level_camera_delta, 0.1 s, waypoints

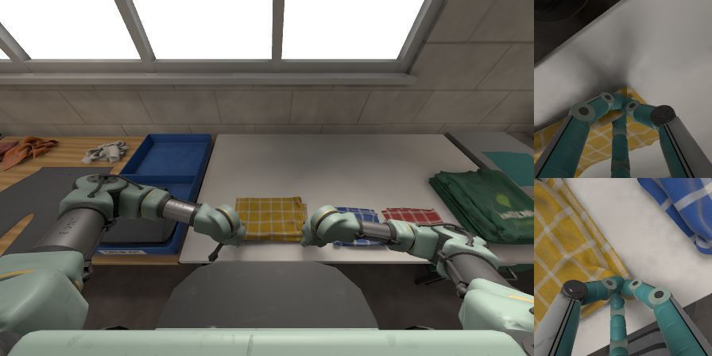R 160 652 277, 0 96 27, 35 26 -90, 1, tips 0 -7 144, -2 4 145, -14 0 145. L -117 649 278, 0 96 27, -100 0 1, 0, tips 0 4 147, 8 -1 147, -7 -9 147. Base. Head 0 49. Camera 1502, 0 75 66, 100 0 0

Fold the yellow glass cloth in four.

R500464530510500501521t500517489i478482477m530491480 L499464530500500500532t500477484i468514475m528522475 B500500500 E503499
